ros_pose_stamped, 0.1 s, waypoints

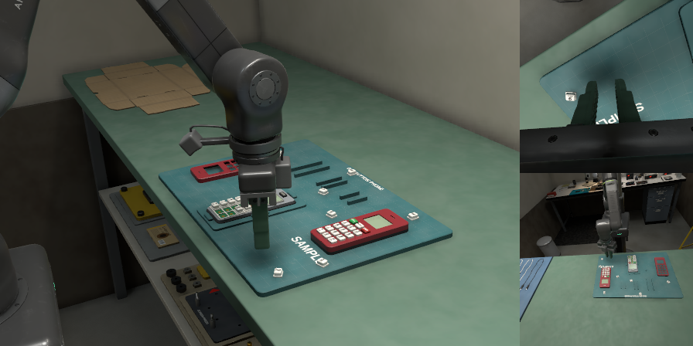R 460 14 44, 0 1 -100, 34 94 1, 20. Base. Camera 197 -777 507, 29 87 -40, 94 -35 -6
pose: {position: {x: 0.4600, y: 0.0137, z: 0.0436}, orientation: {x: -0.172, y: -0.985, z: -0.004, w: 0.001}}
gripper: {position: 0.0199}
base: {forward: 0.0000, left: 0.0000, turn_left: 0.000}

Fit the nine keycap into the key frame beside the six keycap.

pose: {position: {x: 0.4587, y: -0.0376, z: 0.0357}, orientation: {x: -0.255, y: -0.967, z: 0.000, w: 0.000}}
base: {forward: -0.0001, left: -0.0001, turn_left: 0.000}
